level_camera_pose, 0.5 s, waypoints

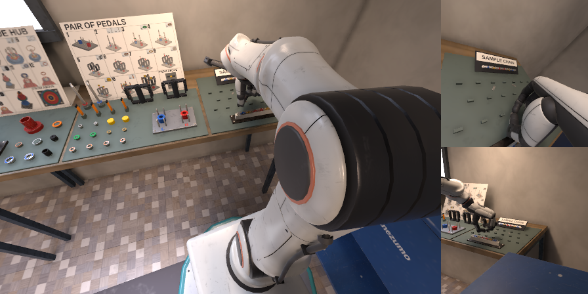R 94 478 620, -2 100 5, 52 -3 85, 0, tips 24 54 155, 27 77 156, 9 63 91, -14 60 82, -29 58 74. Base. Camera 510, -1 78 62, 100 1 0
R524619405498600505552497585000t500500500i500500500m500500500r500500500l500500500 B500500500

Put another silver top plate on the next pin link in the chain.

R532616402496600504521497598000t500504498i501496498l501500500
